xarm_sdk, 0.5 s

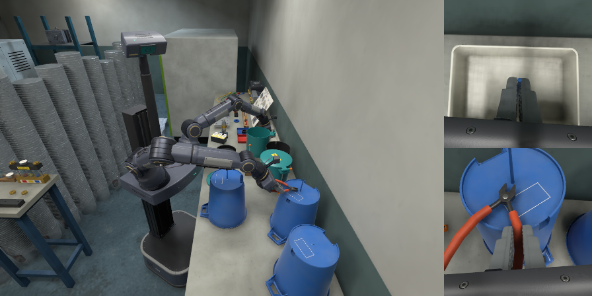R 704 -3 262, 57 42 -71, 62 -78 4, 11. L 400 793 54, 43 21 -88, 44 -90 0, 3. Base. Camera 844 -719 908, -44 72 -54, 85 52 0
right.set_servo_cartesian([703.9, -3.1, 262.3, 176.5, -44.9, 40.9])
right.set_gripper_position(83)
left.set_servo_cartesian([400.1, 793.5, 53.9, -179.9, -28.7, 26.1])
left.set_gripper_position(24)
base.move(0.0, 0.0, 0.0)

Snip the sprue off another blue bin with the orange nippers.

right.set_servo_cartesian([703.7, -2.9, 262.8, 176.6, -45.0, 40.9])
right.set_gripper_position(0)
left.set_servo_cartesian([399.8, 793.2, 54.7, -180.0, -28.7, 26.1])
left.set_gripper_position(194)
